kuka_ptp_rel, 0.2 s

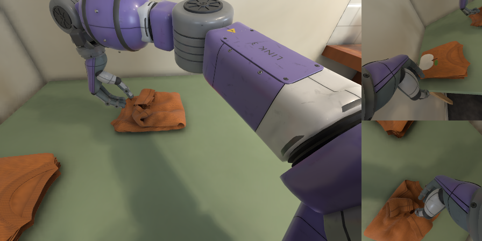R joints 139 23 -100 52 98 -99 -25, 612 -216 865, -42 -56 -71, 43 57 -70, 25, tips 15 27 125, 21 67 126, 4 67 126, -13 67 121. L joints 122 73 -58 139 78 -89 56, 441 215 918, 0 0 -100, -99 13 0, 35, tips 15 -22 124, 21 -72 125, 4 -72 125, -12 -73 121. Torso joints 239. Base. Head -43 40. Camera 197 -58 1129, 56 -52 -64, -68 -73 0

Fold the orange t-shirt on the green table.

R: PTP_REL {A1 0.56, A2 3.39, A3 2.28, A4 3.84, A5 0.96, A6 2.52, A7 1.00}
R: GRIP(28.6)
R: SET_thumb({thumb_x -0.1, thumb_y -0.9, thumb_z 0.0})
R: SET_index({index_x 0.0, index_y 1.5, index_z 0.0})
R: SET_ring({ring_x 0.0, ring_y 1.1, ring_z 0.0})
L: GRIP(34.9)
